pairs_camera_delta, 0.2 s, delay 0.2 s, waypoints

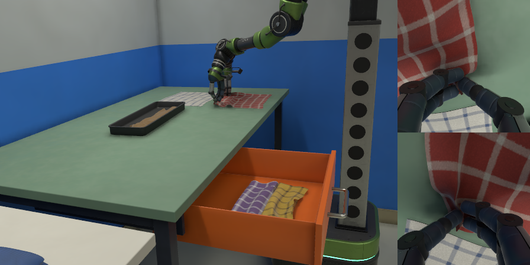R 150 -209 2048, 5 96 28, 2 28 -96, 0, tips 0 -9 145, 12 5 147, -12 5 147. L 83 -161 1832, 1 93 37, -66 28 -69, 0, tips 0 1 144, 12 -9 147, -12 -12 144. Base. Camera 1204, -5 -96 -28

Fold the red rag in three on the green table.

R: position x=+3 y=-2 z=-3 rotation rx=+0.0 ry=+0.9 rz=+0.2 thumb thumb_x=+0 thumb_y=+22 thumb_z=-11 index index_x=+0 index_y=-17 index_z=-9 middle middle_x=+0 middle_y=-17 middle_z=-9 | L: position x=+0 y=-4 z=-2 rotation rx=+0.6 ry=-0.3 rz=+0.6 thumb thumb_x=+0 thumb_y=-17 thumb_z=-10 index index_x=+0 index_y=+18 index_z=-8 middle middle_x=+0 middle_y=+9 middle_z=-3 | base forward=+0 left=+0 turn_left=+0.0
